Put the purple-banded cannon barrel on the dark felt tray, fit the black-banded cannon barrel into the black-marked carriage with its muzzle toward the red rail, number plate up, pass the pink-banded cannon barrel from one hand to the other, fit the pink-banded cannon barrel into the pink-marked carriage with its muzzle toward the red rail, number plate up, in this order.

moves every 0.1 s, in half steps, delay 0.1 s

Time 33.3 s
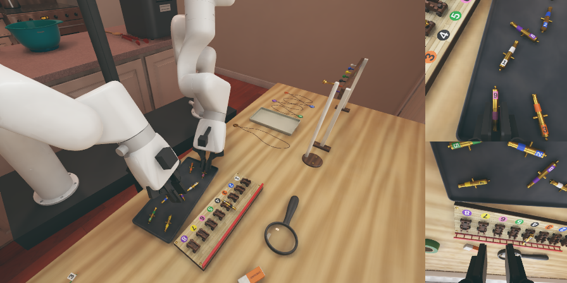C540 R483608329543588482538500592020e369507321 L499631373483580442404500528006e494500455

hold
hold
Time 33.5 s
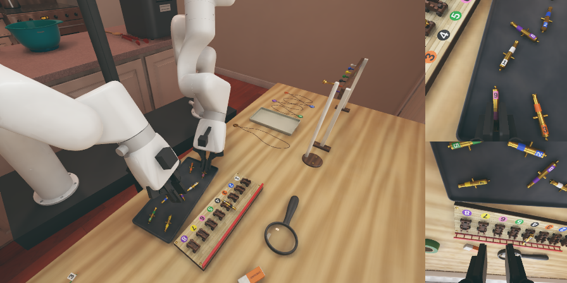C540 R483608329543588482538500592020e369507321 L499631373483580442404500528005e494500455

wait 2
L500496500
L500488500
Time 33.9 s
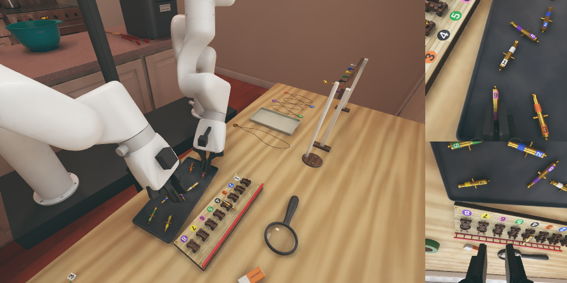C540 R483608329543588482538500592020e369507321 L499631373483580442404500528005e494500455

L500472500
L500460498
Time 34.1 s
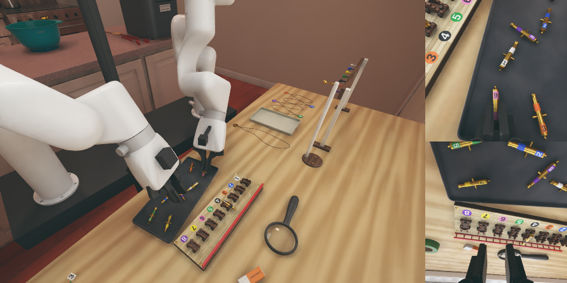C540 R483608329543588482538500592020e369507321 L499629373483580442404500528005e494500456

L500460490500506500500
L503466478500516500500
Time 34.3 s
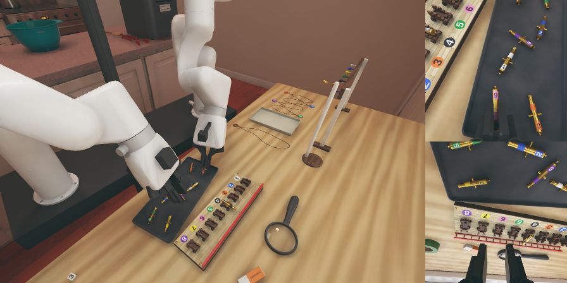C540 R483608329543588482538500592020e369507321 L499625373483580442404500528005e494499460

L508474460500532500500
L510476448498546500500
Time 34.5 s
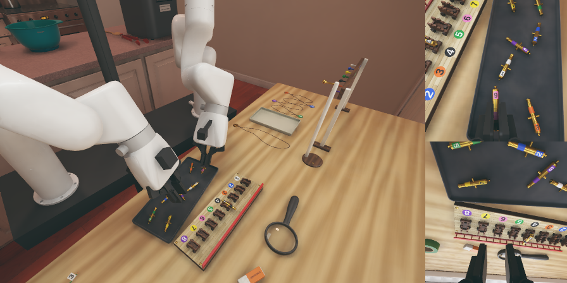C540 R483608329543588482538500592020e369507321 L499622370479580444406500535005e494499462

L508482446498560500500
L508484448498566502500
